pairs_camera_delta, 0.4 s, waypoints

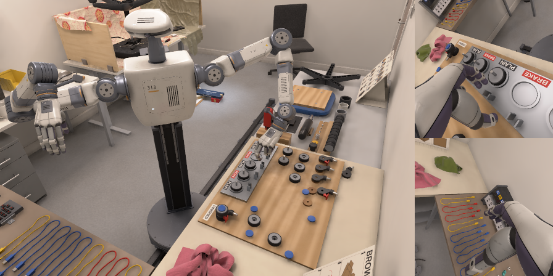R -474 7 973, 6 81 58, 25 55 -80, 96, tips 15 -12 123, 21 106 124, 4 106 125, -13 107 122, -28 104 102. L 269 76 1381, 5 82 58, 81 -37 45, 59, tips 15 -10 124, 24 -83 126, 7 -84 125, -10 -40 66, -21 -40 59. Base. Camera 959, -5 -81 -58

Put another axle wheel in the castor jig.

R: position x=+1 y=+0 z=+0 rotation rx=+0.0 ry=+0.0 rz=+0.1 | L: position x=+102 y=-5 z=+22 rotation rx=+0.0 ry=-4.1 rz=-2.8 thumb thumb_x=+0 thumb_y=-1 thumb_z=+0 index index_x=+0 index_y=+0 index_z=+0 middle middle_x=+0 middle_y=+0 middle_z=+0 ring ring_x=+0 ring_y=+1 ring_z=+0 little little_x=+0 little_y=+0 little_z=+0
